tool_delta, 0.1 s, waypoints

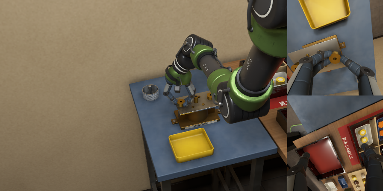R 400 770 1011, 0 100 0, 10 0 100, 126, tips 0 -75 146, 12 74 147, -12 74 147. L 37 870 1020, 3 100 0, -98 3 20, 19, tips 0 20 145, 12 -16 146, -12 -17 146. Base. Camera 965, -7 63 77, 99 11 0

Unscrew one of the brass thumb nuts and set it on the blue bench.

R500500500500500500500 L500500499499498382485t500480492i500514494m500514495 B500500500
